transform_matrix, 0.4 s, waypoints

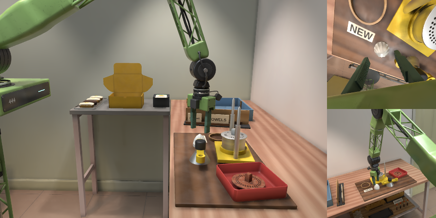R 846 95 906, 0 0 -100, 64 -77 0, 66. Base. Camera 734 -918 1237, -4 97 -24, 100 4 0
matrix: 0.766 0.643 -0.001 0.846 0.643 -0.766 -0.001 0.095 -0.001 0.000 -1.000 0.906; gripper: 0.066
base: 0.000 0.000 0.000

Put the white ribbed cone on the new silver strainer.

matrix: 0.766 0.643 0.000 0.846 0.643 -0.766 -0.001 0.095 -0.001 0.000 -1.000 0.840
